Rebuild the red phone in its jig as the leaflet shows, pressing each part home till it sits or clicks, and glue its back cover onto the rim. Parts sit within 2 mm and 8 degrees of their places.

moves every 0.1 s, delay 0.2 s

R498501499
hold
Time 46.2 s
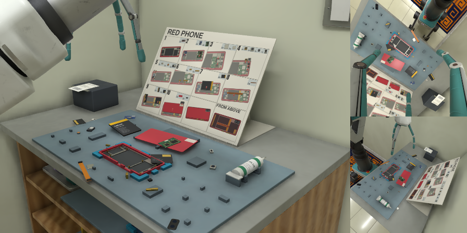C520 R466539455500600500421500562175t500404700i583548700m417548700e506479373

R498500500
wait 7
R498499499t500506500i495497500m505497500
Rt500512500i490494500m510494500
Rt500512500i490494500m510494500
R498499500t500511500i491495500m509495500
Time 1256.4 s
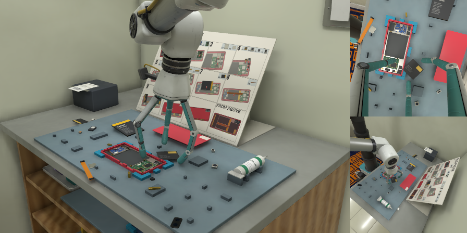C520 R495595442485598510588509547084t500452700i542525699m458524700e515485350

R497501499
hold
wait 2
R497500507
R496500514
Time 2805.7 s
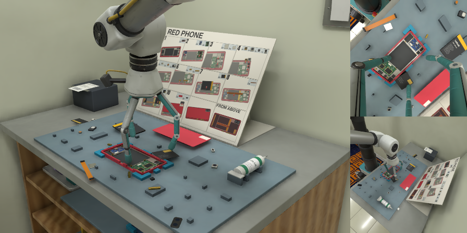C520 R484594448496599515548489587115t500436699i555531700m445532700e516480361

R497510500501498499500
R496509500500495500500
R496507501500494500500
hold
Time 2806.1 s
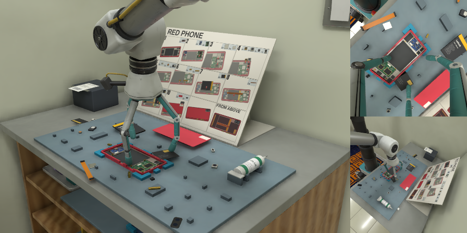C520 R484595448496599515547488587115t500436699i555531700m445532700e516481361

hold
Rt500500501
hold
Rt500500501
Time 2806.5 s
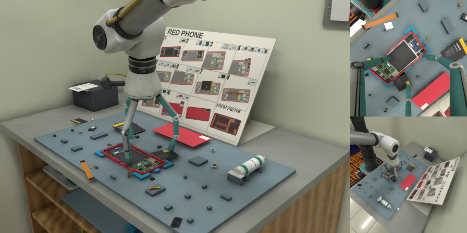C520 R483596449496599514543489589116t500436699i555531700m444531699e516481362

hold
Rt500500501m502501501
hold
hold
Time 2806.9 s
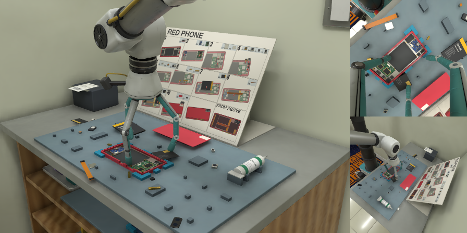C520 R483596449495599513543490590115t500436699i555531700m444532699e516481363

hold
hold
Rm500499500
hold
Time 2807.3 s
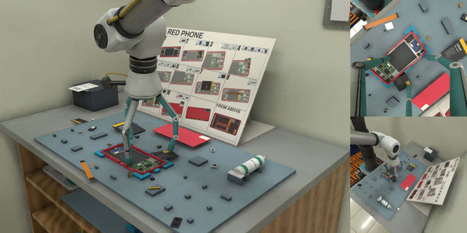C520 R483596449495599513543490590115t500436700i555531700m445533700e516481363

hold
Rm500499500
hold
R498507498501500500500
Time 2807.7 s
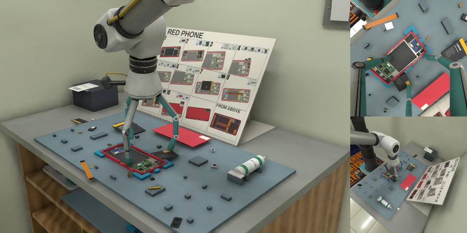C520 R483595449496599514543490590115t500436700i555531700m445533699e516481363

R499504497501502500500
R500498496501505501500e501496497
R501496496501506501500t500501500m499498501e501496496
R501495497
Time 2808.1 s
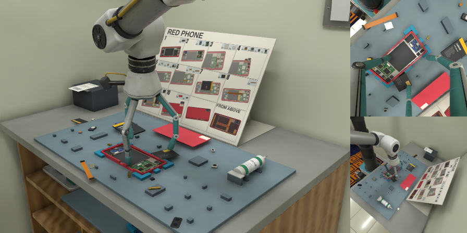C520 R483595449497599514544489589115t500435700i555531700m446533699e516481363

Rm499499500
Rm500501500
R498500500
hold
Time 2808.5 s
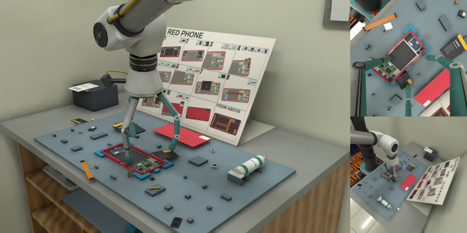C520 R484594448496599515548489587115t500436700i555531700m444531700e516480361

R498501500
R498505499
R498510499500499499500
R497511500500497499500
R496508501500494500500
R496507501
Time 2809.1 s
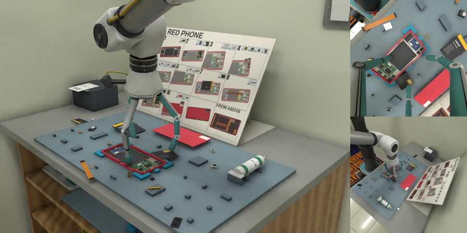C520 R484595448496599515548489587115t500436700i555531700m444532700e516480361

hold
hold
hold
hold
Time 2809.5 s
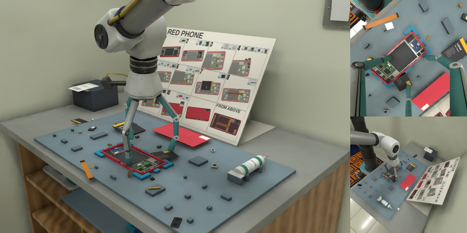C520 R483596448495599513543490590115t500436699i555531700m444532699e516480363

Rm501501500
hold
hold
hold
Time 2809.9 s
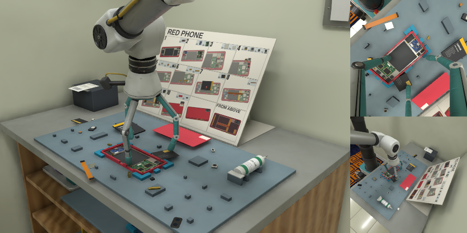C520 R483595449496599514543489590115t500436699i555531700m444531699e516480363

Rm501501501
hold
hold
Rm502501502
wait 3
Rm502502501
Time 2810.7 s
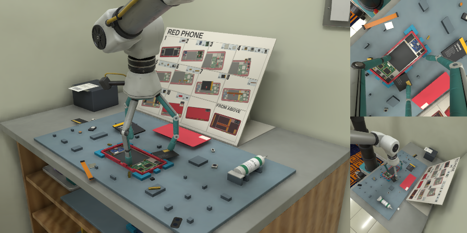C520 R483595449497599514543489589115t500435699i555531700m444532699e516480363

R498506499
R499502498501502502500
R501497497501505502500t500501500
R501496497501505501500
R500496498
Rm499499500
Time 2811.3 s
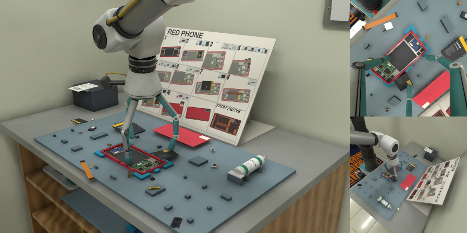C520 R484595448496599514546489588114t500436700i555531700m447534700e516480362

Rt500499500m498499499
hold
hold
R498505500m500499500
R497509500
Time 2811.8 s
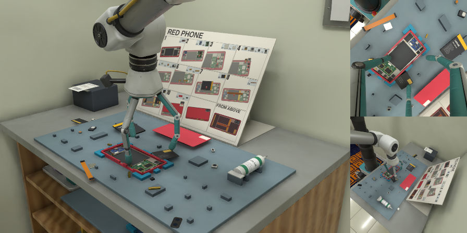C520 R484594448497599515548488587115t500436700i555531700m445533699e516480361

R496510500500497500500
R496508501500494500500
hold
R497506500500497500500
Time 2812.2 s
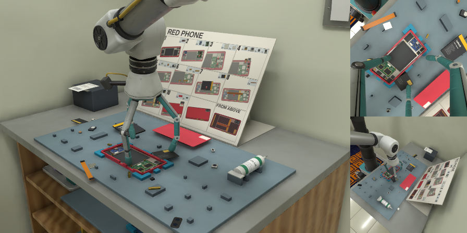C520 R484595448496599515547489588115t500436699i555531700m444532699e516481361

R498506499
hold
hold
Rt500501501
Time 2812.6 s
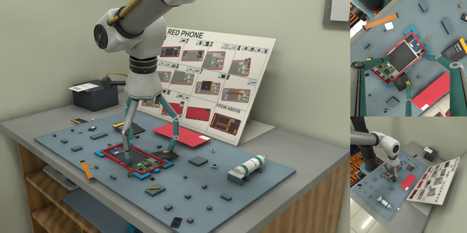C520 R483596449495599513543490590115t500436699i555531700m444532699e516481363

Rm500501501
hold
hold
hold
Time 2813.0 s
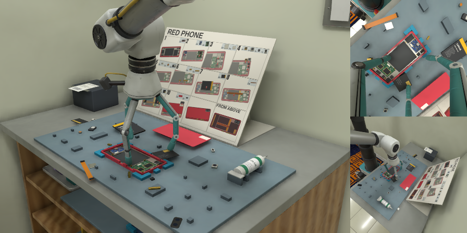C520 R483595449496599514543489590115t500435700i555531700m444532699e516481363

hold
hold
Rt500502500
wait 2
Rm500501502
hold
R499506498
R500502498501503501500
R501497497501505502500t500502501
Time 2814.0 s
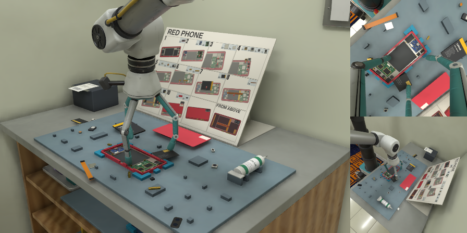C520 R483595449497599514543489589115t500436699i555531700m445532700e516481363

R501496497501505501500
Rm498500500
Rt500499499m499500499
Rm500499499
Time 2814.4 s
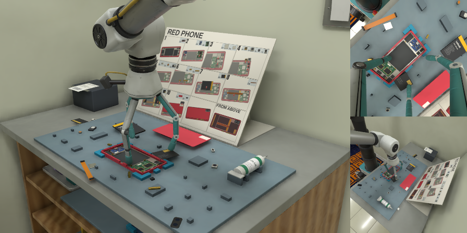C520 R484595448496599514547489588114t500437700i555531700m445533701e516481361

Rm500499499
Rt500499500
R498502500
R498507499e500500505
R498510500500498500500
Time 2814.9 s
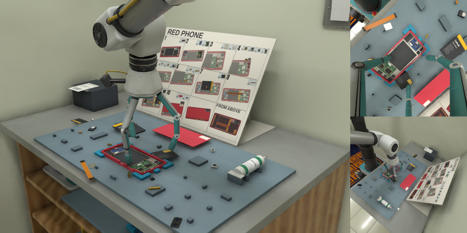C520 R484594448496599515548489587115t500436699i555531700m445532700e516481360

R497509501500495500500
R496506501500494500500
R497506501
Rt500501501
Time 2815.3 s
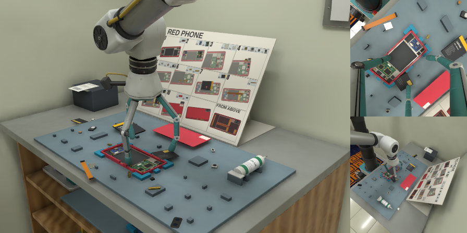C520 R483596448496599514545489588116t500435699i555531700m444532699e516480362

hold
R499506499501500500500
R499506499
hold
